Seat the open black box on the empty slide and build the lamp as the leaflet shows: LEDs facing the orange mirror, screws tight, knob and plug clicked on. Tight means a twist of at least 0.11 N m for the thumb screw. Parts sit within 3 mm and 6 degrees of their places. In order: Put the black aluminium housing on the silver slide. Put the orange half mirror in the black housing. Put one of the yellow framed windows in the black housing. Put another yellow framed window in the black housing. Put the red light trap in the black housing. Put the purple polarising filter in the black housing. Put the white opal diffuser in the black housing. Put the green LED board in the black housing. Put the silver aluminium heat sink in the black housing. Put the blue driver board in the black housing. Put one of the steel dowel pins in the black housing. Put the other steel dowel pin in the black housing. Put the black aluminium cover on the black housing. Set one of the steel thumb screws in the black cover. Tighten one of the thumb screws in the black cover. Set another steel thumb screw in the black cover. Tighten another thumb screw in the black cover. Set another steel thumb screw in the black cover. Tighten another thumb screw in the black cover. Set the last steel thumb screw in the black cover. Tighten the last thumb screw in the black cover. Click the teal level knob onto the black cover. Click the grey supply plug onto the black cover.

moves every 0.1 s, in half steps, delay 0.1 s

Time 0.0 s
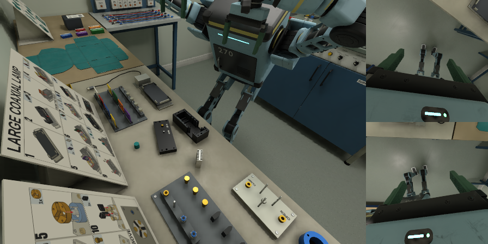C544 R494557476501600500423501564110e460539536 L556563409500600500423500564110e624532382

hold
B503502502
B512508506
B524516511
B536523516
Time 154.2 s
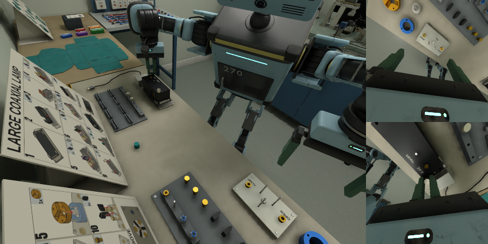C544 R473606431501600500401501487013e451569503 L570578292500600500415500553110e632547330

R501504502500614500500
R501504502500616500500
R501504502500616500500
R501504502500616500500
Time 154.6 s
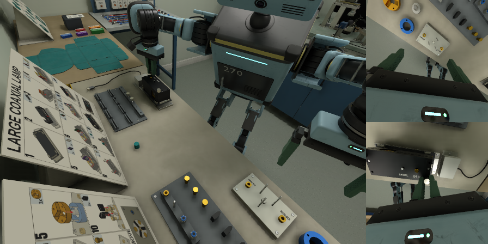C544 R473606431501600500423501564013e451568503 L570578292500600500415500553110e632547330

R501504502500616500500e503496501
R501504502500616500500
R501504502500616500500
R501504502502616499500
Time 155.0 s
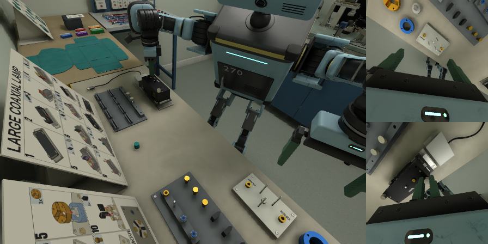C544 R473606430501600499487501599013e451568503 L570578292500600500415500553110e632547330

R501504502502616499500
R501504502500616500500e501494502 Le498500501
R501504502500616500500
R499504503502616499500
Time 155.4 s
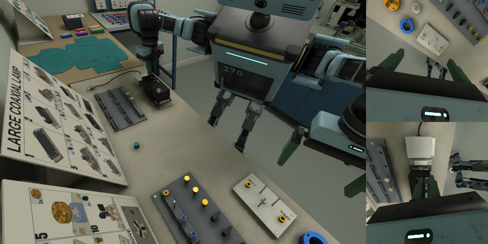C544 R473606430500600499574500567013e451568503 L570579292500600500415500553110e632547330

R499504503502616499500
R501504502500616500500
R502504503500618500500
R502504503502616499500e503496501
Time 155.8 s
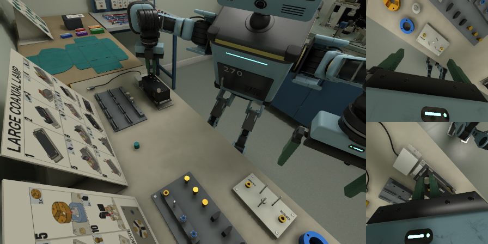C544 R473606430501600499600499499013e451568503 L570578292500600500415500553110e632547330

R502504503502616499500
R502502503502616499500
R502502503502616499500
R502502503502616499500
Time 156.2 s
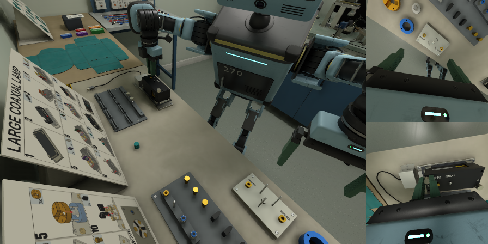C544 R473606430500600499556499417013e451567503 L570578292500600500415500553110e632547330

R502502503502616499500
R503502501502616499500e501494502
R503502501502616499500
R503502501502616499500
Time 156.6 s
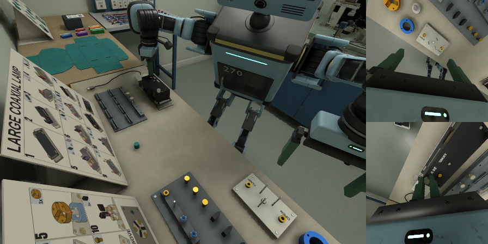C544 R473606430500600500475500403013e451567503 L570578292500600500415500553110e632547330

R503502501502614499510
R503502501502548499508
R503502501500456500500
R500500500500402500500
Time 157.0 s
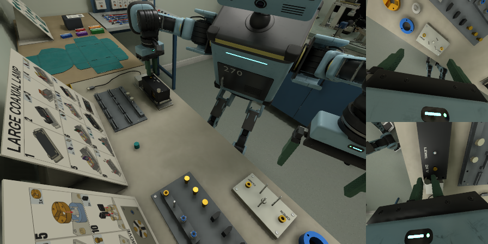C544 R473606431501600500431501427021e451567503 L570578292500600500415500553110e632547330

R498500501500388500500e503498501
R500500500499386498500
R500500500499384498500
R500500500500384500500
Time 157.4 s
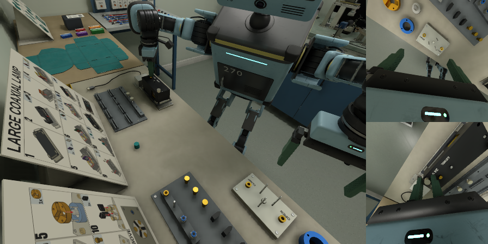C544 R473606431501600500507500400021e451567503 L570578292500600500415500553110e632547330

R500500500500386500500
R500500500500386500500e501498502
R500500500500384500500
R500500500500384500500
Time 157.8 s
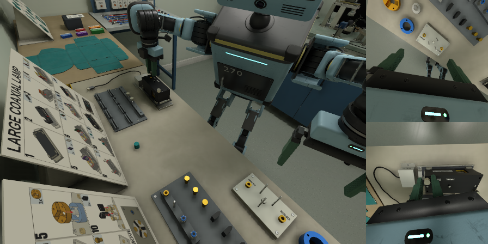C544 R473606431501600500580499440021e451568503 L570578292500600500415500553110e632547330

R500500500500386500500
R500500500500386500500
R500500500500384500500e503496501
R500500500499384498500
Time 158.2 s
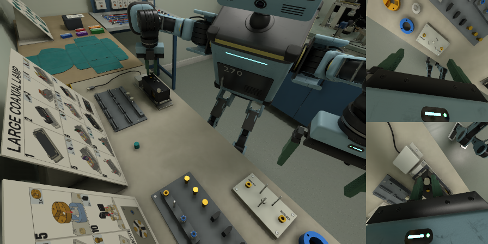C544 R473606431500600500598499521021e451568503 L570578292500600500415500553110e632547330

R500500500499386498500
R500500500500386500500
R500500500500384500500
R500500500500384500500
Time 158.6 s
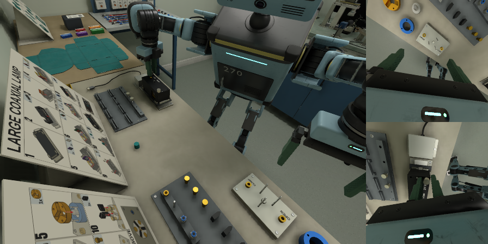C544 R473606431501600500548500588021e451568503 L570578292500600500415500553110e632547330

R500500500500386500500e503496501
R500500500500386500500
R500500500500386500500
R500500500502386499500
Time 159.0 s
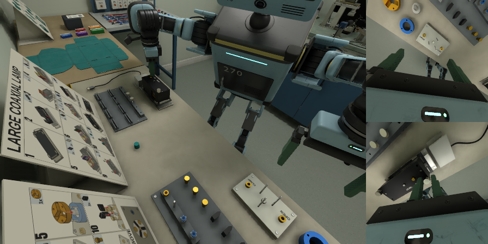C544 R473606431500600500465500594021e451568503 L570578292500600500415500553110e632547330

R500500500502384499500
R500500500500384500500
R500500500500386500500e502496503
R500500500500386500500
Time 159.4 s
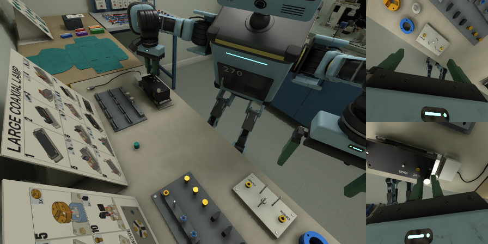C544 R473606431501600500406501535021e451569503 L570578292500600500415500553110e632547330

R500500500500428500479
R500502500500516500500
R500500500500586500500
R500500500500612500500
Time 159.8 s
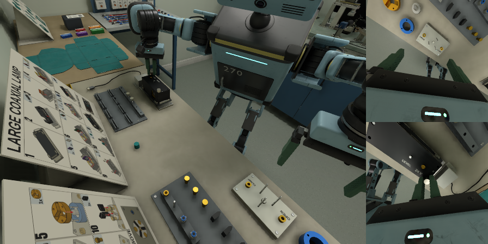C544 R473606431501600500401501514014e451568503 L570578292500600500415500553110e632547330

R500500500500616500500
R500500500500616500500
R500500500500616500500e504494502
R500500500500616500500
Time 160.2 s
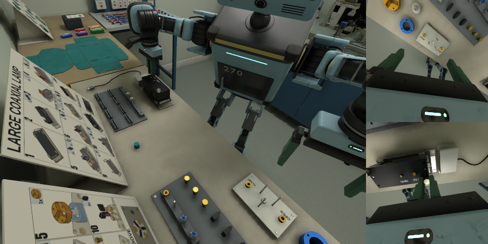C544 R473606431501600500446501584013e451569503 L570578292500600500415500553110e632547330

R500500500501614502500
R501500502501614502500
R499500503500616500500
R499500503500616500500
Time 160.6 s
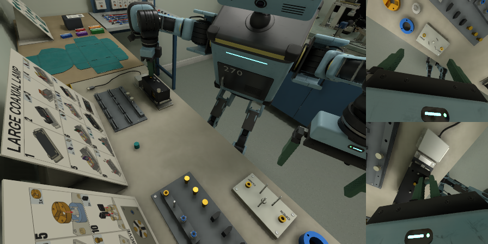C544 R473606430501600500528500596013e451568503 L570578292500600500415500553110e632547330

R499500503500614500500e501494502 Le501500502
R499500503500614500500
R501500502501616502500
R501500502503616501500
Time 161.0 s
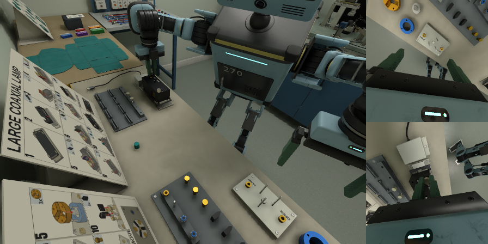C544 R473606430501600500591499542013e451568503 L570578292500600500415500553110e632547331

R502500503502614499500
R502500503500614500500
R502500503500616500500e503496505
R502500503502616499500
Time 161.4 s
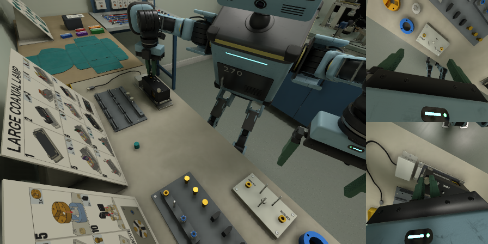C544 R473606430501600500595499469013e451568503 L570578292500600500415500553110e632546331

R502500503502614499500
R502500503502614499500
R502500503502616499500
R503500501502616499500
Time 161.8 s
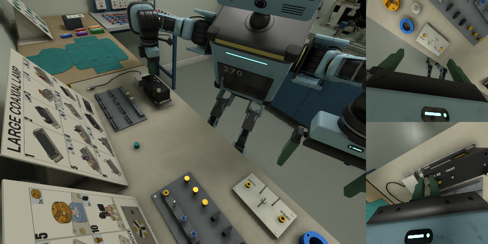C544 R473606430501600499529499404013e451568503 L570578292500600500415500553110e632546331

R503500501502614499500e502494499
R503500501502614499500
R503498501500614500500
R503498501500604500500
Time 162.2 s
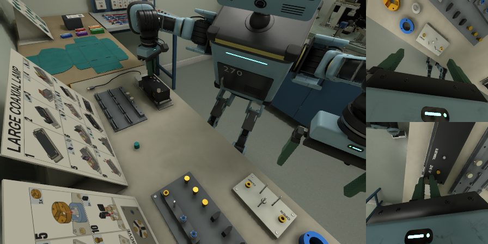C544 R473606431501600500447500415013e451567504 L570578292500600500415500553110e632546331

R503498501502564499500
hold
hold
R503498501500492500510
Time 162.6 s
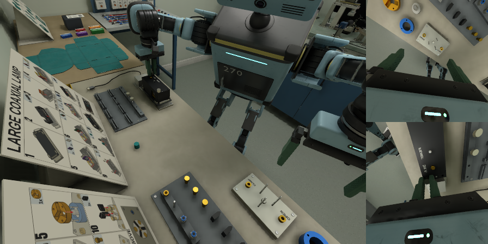C544 R473606431501600500418501442013e451567504 L570578292500600500415500553110e632546331

R503498501500452500508
R500500500500408500500
R500500500500388500500e502498499
R500500500500386500500
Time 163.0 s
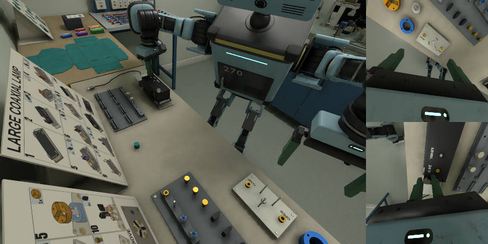C544 R473606431501600500452500412021e451568503 L570578292500600500415500553110e632546331

R500500500500386500500
R500500500500386500500
R500500500500384500500e501498502
R500500500500384500500
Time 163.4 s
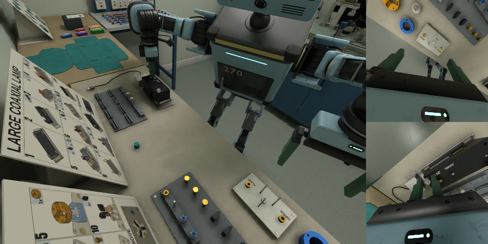C544 R473606431501600500534500406021e451568503 L570578292500600500415500553110e632547331

R500500500500386500500
R500500500500386500500
R500500500500386500500
R500500500500386500500e503496501
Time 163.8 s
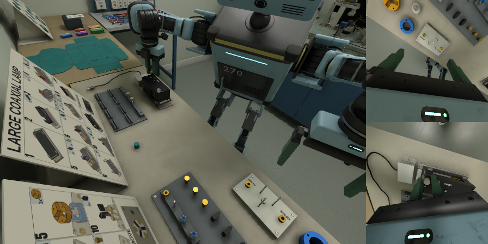C544 R473606431501600500593499464021e451568503 L570578292500600500415500553110e632546331

R500500500500384500500
R500500500499384498500
R500502500501386497500
R500500500500386500500
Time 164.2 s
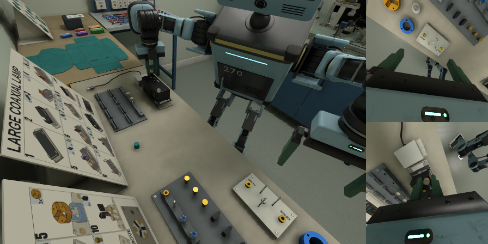C544 R473606431501600500593499538021e451568503 L570578292500600500415500553110e632547331

R500500500500386500500
R500500500500386500500
R500500500500386500500e503496501
R500500500500384500500
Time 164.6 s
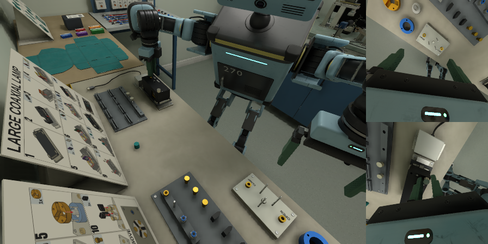C544 R473606431501600500523500597021e451569503 L570578292500600500415500553110e632546331

R500498500500384500500
R500500500500386500500
R500500500500386500500
R500500500502386499500
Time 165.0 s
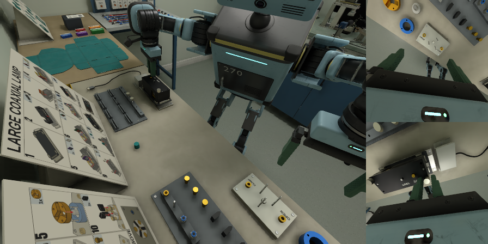C544 R473606431500600500442500581021e451568503 L570578292500600500415500553110e632546331

R500500500502386499500e502496499
R500500500500386500500
R500500500500388500479
R500502500500452500500
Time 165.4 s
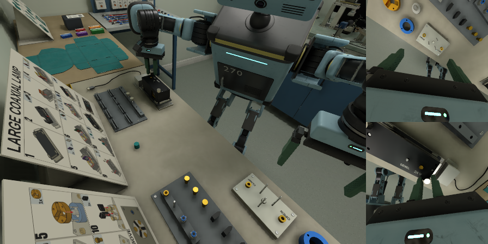C544 R473606431500600500400500510020e451568503 L570578292500600500415500553110e632546331

R500500500500544500500
R500500500500600500500
R500500500500614500500
R500500500500616500500e501494502 Le500502500
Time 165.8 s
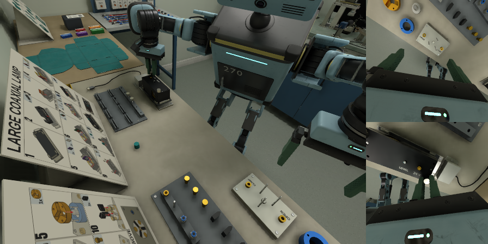C544 R473606431501600500409501542013e451569503 L570578292500600500415500553110e632546331

R500500500500614500500
R498500501500614500500
R498500501500616500500
R498500501500616500500
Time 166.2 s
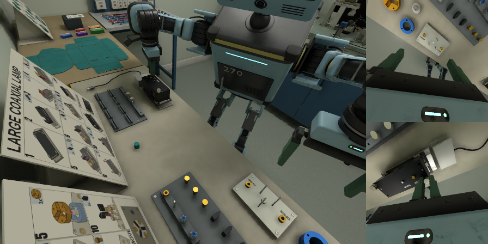C544 R473606431501600500472500596013e451568503 L570578292500600500415500553110e632547330

R498500501501614502500
R499500503501614502500e503494501
R499500503501616502500
R499500503500616500500
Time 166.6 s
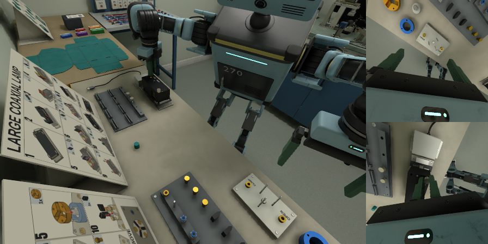C544 R473606430501600500554500584013e451568503 L570578292500600500415500553110e632547330

R499500503500616500500
R500500504502614499500
R500500504503614501500
R500500504503616501500e503494501
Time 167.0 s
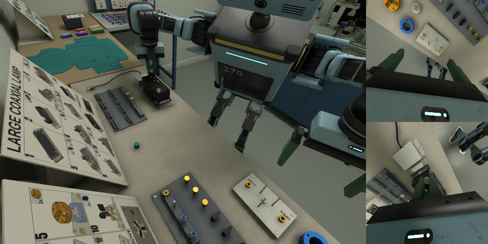C544 R473606430501600499599499514013e451568503 L570578292500600500415500553110e632547330

R500500504502616499500
R502500503500614500500
R502500503500614500500
R502500503502614499500
